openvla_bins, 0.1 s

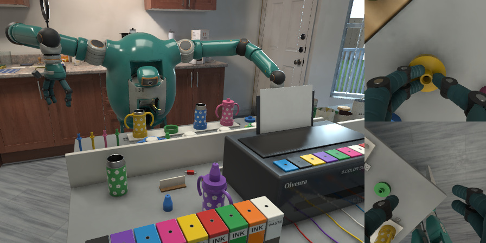R -476 -78 988, 0 94 35, -90 -16 41, 73, tips 0 -46 146, 12 45 147, -12 45 146. L 465 6 1321, 0 94 34, -35 32 -88, 9, tips 0 18 145, 12 -8 146, -12 -9 146. Base. Camera 491, 0 -94 -35

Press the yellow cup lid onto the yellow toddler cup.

128 128 128 128 128 128 149 128 128 128 128 128 128 128 128 128 128 128 128 128 128 128 0 128 128 128 128 128 128 128 128 128 128 128 128
